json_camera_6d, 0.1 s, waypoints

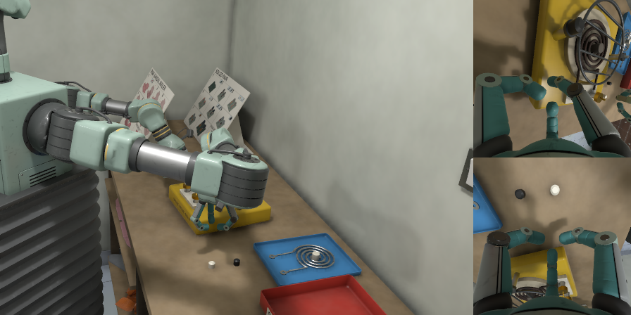R -65 187 1254, -8 91 40, -94 -21 28, 26, tips 0 -21 132, 18 10 132, -18 11 133. L -157 62 1519, 49 85 18, 82 -38 -43, 10, tips 0 -1 146, 16 -9 108, -17 -9 108. Base. Camera 756, 8 -91 -40
{"right": {"position": [-0.065, 0.187, 1.254], "rotation": [-0.344, 0.350, -0.871, -0.935, -0.211, 0.285], "gripper": 0.026, "thumb": [0.000, -0.021, 0.132], "index": [0.018, 0.010, 0.132], "middle": [-0.018, 0.011, 0.133]}, "left": {"position": [-0.157, 0.062, 1.519], "rotation": [0.296, -0.361, 0.884, 0.818, -0.383, -0.430], "gripper": 0.010, "thumb": [0.000, -0.001, 0.146], "index": [0.016, -0.009, 0.108], "middle": [-0.017, -0.009, 0.108]}, "base": [0.000, 0.000, 0.000]}

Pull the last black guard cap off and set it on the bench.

{"right": {"position": [-0.069, 0.138, 1.323], "rotation": [-0.312, 0.356, -0.881, -0.946, -0.198, 0.255], "gripper": 0.026, "thumb": [0.000, -0.021, 0.132], "index": [0.018, 0.011, 0.132], "middle": [-0.018, 0.011, 0.133]}, "left": {"position": [-0.156, 0.062, 1.519], "rotation": [0.303, -0.357, 0.884, 0.817, -0.380, -0.433], "gripper": 0.010, "thumb": [0.000, 0.000, 0.146], "index": [0.016, -0.009, 0.109], "middle": [-0.017, -0.009, 0.108]}, "base": [0.000, 0.000, 0.000]}
